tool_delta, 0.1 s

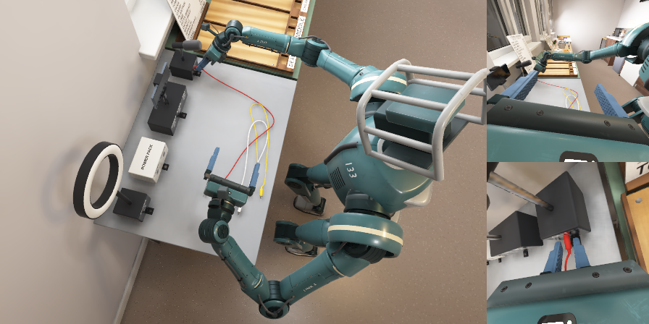R -114 1134 799, -62 76 -20, 22 41 89, 22. L 26 874 311, 27 10 96, 93 21 -29, 110. Base. Camera 1985, 5 94 33, 100 -5 0

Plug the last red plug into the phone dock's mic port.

R497500492500500500500 L500499499502498504500 B500500500
